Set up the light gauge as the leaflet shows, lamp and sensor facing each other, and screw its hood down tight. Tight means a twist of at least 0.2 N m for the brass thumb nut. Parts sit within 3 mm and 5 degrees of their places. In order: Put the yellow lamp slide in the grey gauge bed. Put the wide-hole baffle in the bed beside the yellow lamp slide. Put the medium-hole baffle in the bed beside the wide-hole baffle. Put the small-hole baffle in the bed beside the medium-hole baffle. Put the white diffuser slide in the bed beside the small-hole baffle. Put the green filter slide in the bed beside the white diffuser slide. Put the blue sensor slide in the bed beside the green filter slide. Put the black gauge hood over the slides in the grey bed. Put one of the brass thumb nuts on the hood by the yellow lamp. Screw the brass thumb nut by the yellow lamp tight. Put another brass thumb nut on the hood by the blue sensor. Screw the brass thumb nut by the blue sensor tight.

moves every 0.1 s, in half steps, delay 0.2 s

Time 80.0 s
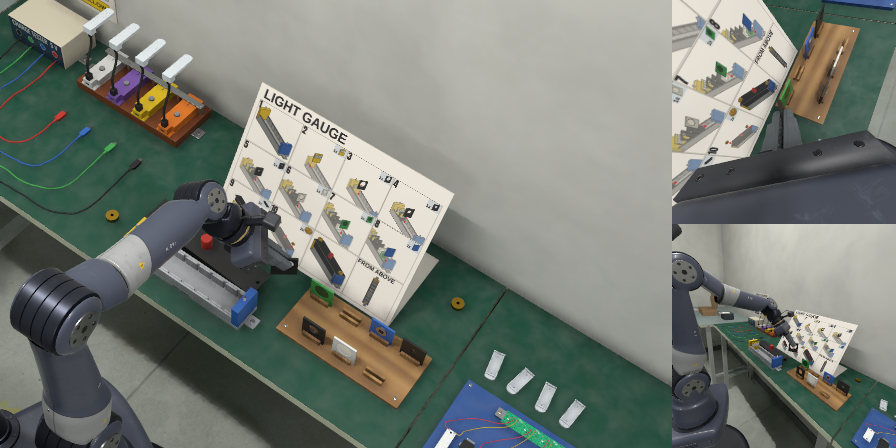C554 R511850484563577507511501401003e433779409

R417500527500464502500
R417500525500462502500
R415500527500462502500
R415500527500464502500
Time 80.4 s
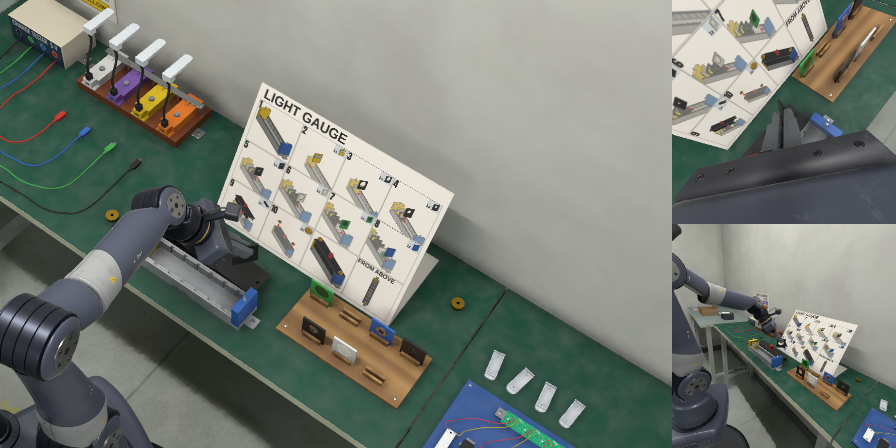C554 R495850489560577522534500406003e430779402

R417500527500464500500
R415500525502462500500
R415500525502462502500
R419510525500464502500
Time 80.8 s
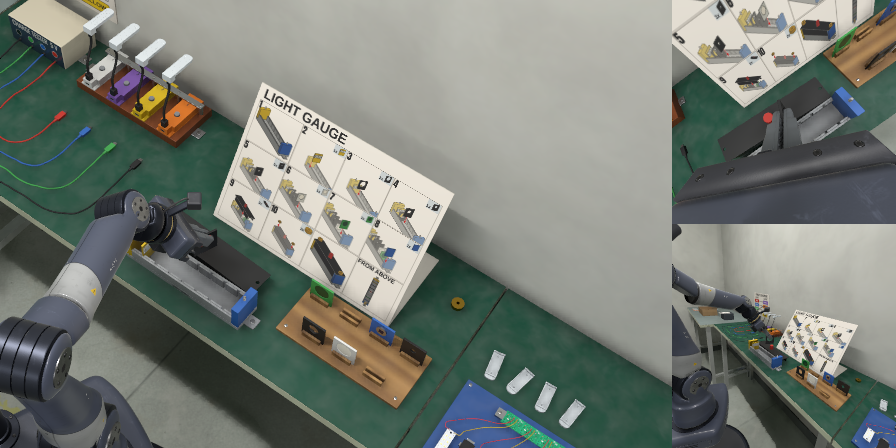C554 R474850495551576540561500421003e429780392

R427524522500466502500
R452538515500472502500
R479546508500480502500
R494542501500490500500
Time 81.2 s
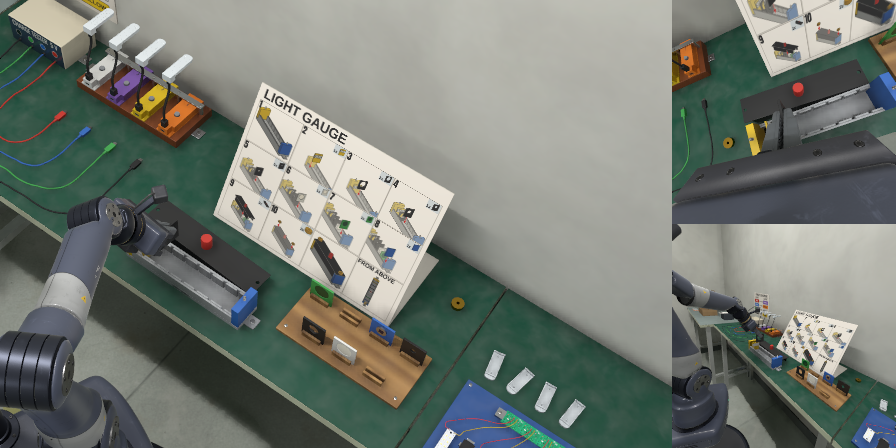C554 R459855500539577551579501438003e431780391

R500528500
R500512500
hold
hold
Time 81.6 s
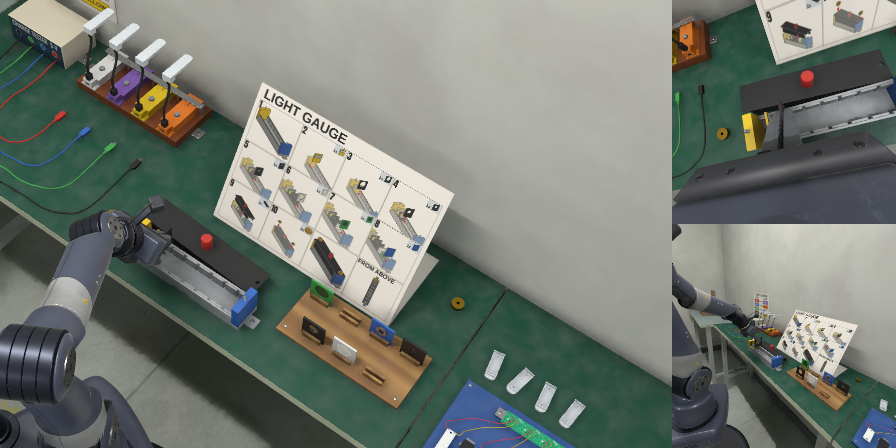C554 R458861500537577552581501442003e431780393

hold
R502500498
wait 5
R502500500
hold
hold
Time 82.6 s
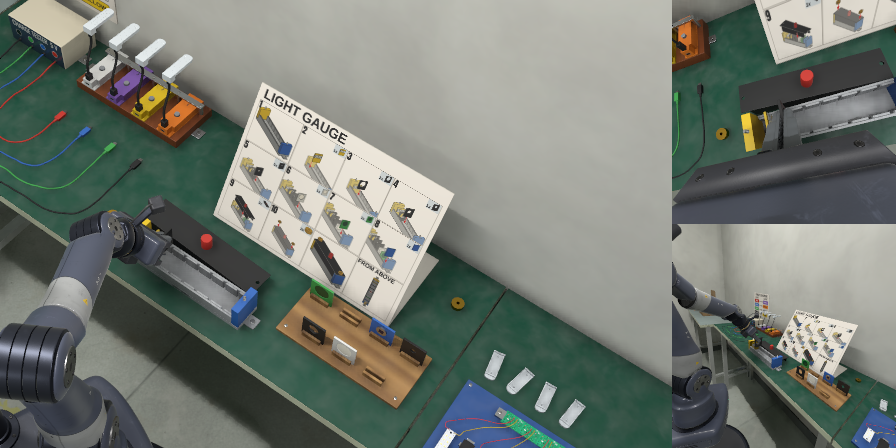C554 R458861500537577552581501442003e431780393

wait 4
R502506498
R500512498498498500500
R500514498
R500514498
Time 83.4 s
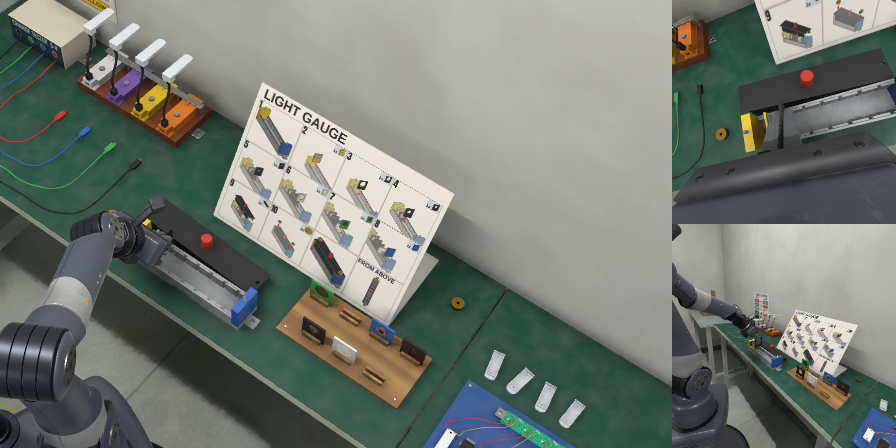C554 R458862500537577552581501442003e431780393

R502516498
R500518498
R502520500
R500518500
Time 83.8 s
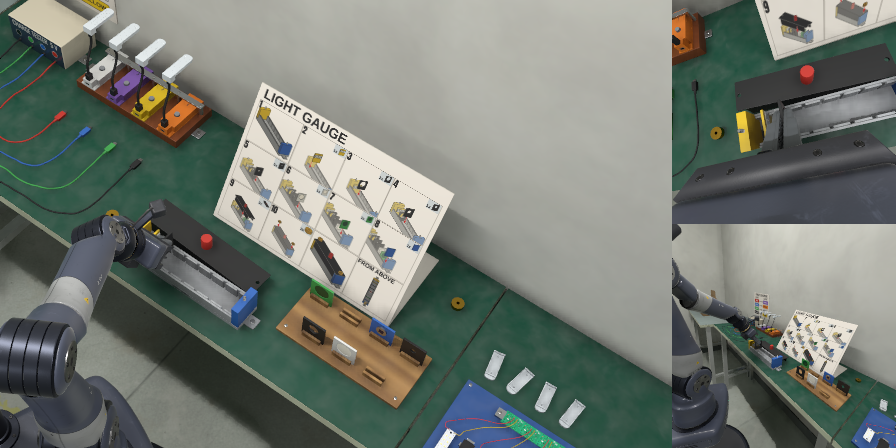C554 R458865500537577552582500442003e431780395

R500514498
R502512498
hold
hold
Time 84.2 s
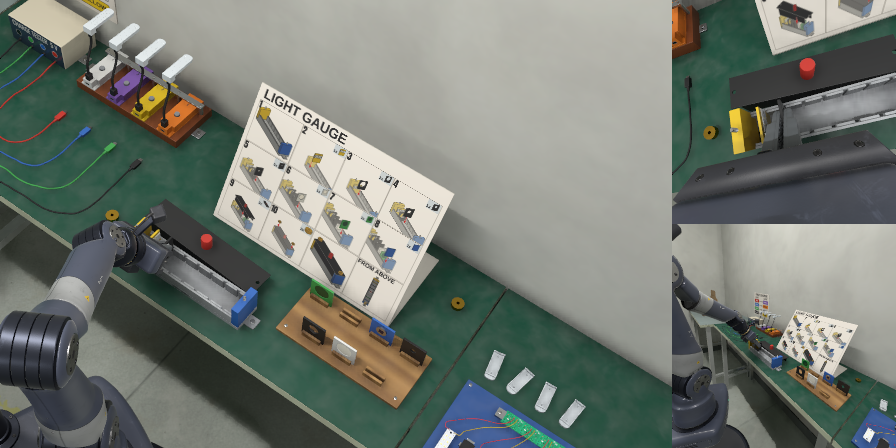C554 R458869500537577552582500442003e431779397

hold
R500500500500500500510
hold
hold
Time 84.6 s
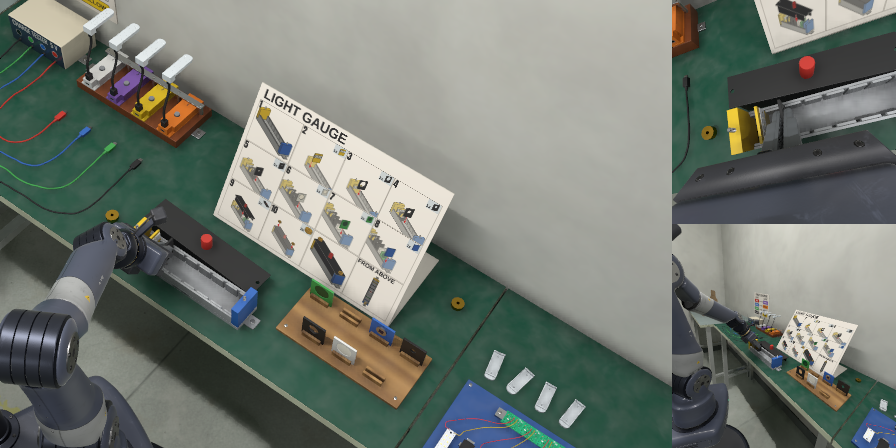C554 R458870500537577552582500442008e431779398

hold
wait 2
R502472498
R504446498500502500500
R511436493500514500500
